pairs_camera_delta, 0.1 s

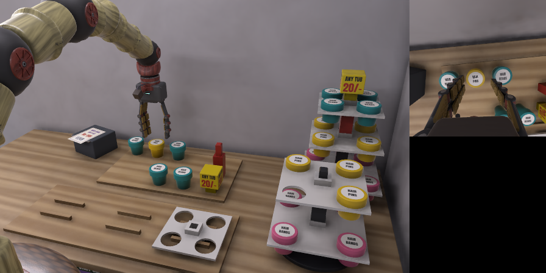R -170 -16 1236, 5 90 43, 93 11 -34, 68. Base. Camera 618, -4 -90 -43

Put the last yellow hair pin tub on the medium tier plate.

position x=-6 y=-1 z=+5 rotation rx=+0.4 ry=-0.1 rz=+0.2 | base forward=+0 left=+0 turn_left=+0.0
